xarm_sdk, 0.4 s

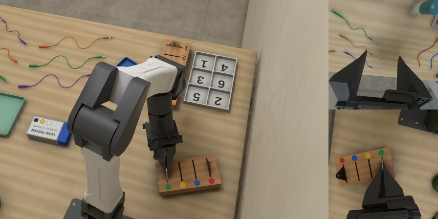R 215 -399 47, -45 -22 -86, -45 89 1, 1. L 397 296 113, -1 -2 -100, 0 100 -2, 75. Camera -87 -493 890, 47 16 -87, 32 -95 0
right.set_servo_cartesian([215.5, -398.6, 47.1, 179.6, -30.2, -153.1])
right.set_gripper_position(12)
left.set_servo_cartesian([396.8, 295.9, 112.9, -178.6, -0.4, 179.8])
left.set_gripper_position(850)

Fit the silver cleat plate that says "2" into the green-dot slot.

right.set_servo_cartesian([214.1, -398.4, 50.6, 179.3, -30.6, -152.9])
right.set_gripper_position(250)
